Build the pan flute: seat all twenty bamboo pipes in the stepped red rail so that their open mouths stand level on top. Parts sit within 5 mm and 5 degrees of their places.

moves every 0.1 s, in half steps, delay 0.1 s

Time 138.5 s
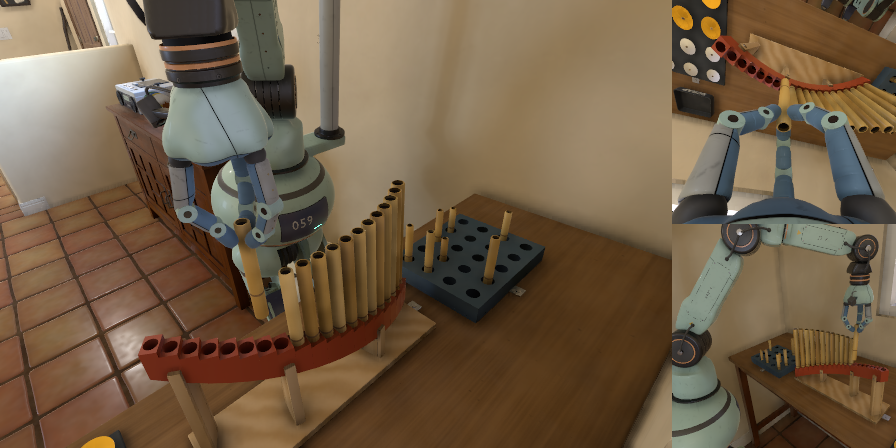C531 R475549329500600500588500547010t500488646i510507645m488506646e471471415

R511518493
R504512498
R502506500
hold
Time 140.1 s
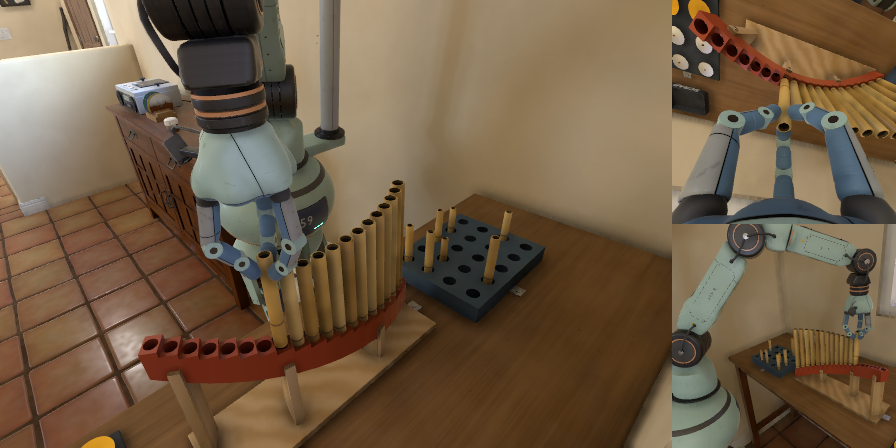C531 R479558329501600498588500547010t500488646i511507645m488507646e472472413

hold
hold
hold
R500506502
R500516502
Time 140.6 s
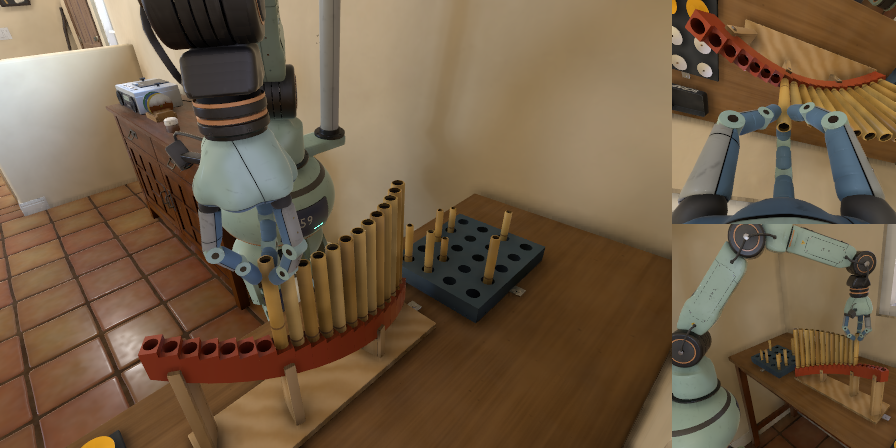C531 R479559329501600498588500547010t500488646i511507645m488507646e472472413

R500524502498500500500
R498528502t499514492m523489484
R500524502
R500520500
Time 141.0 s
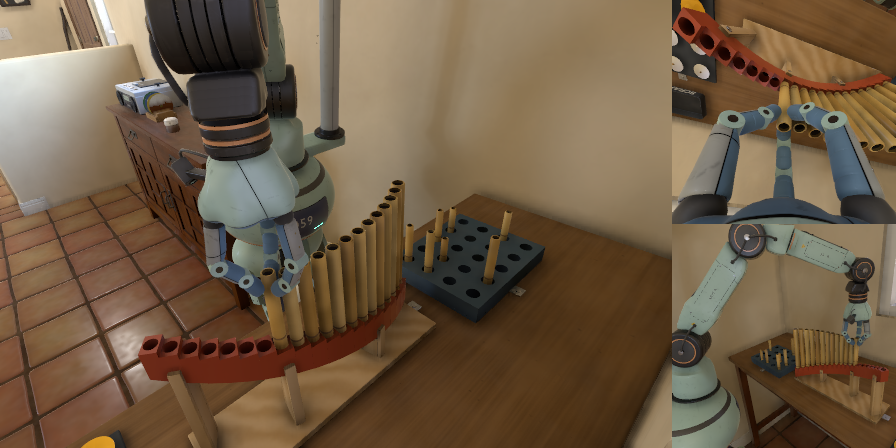C531 R479564329501600497588500547010t500488645i511507645m488507646e472473413

R500512500
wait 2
Rt499513493m522488485
Rt499510495i486494493m517491490
R500502500t500504498i495498498m506497497
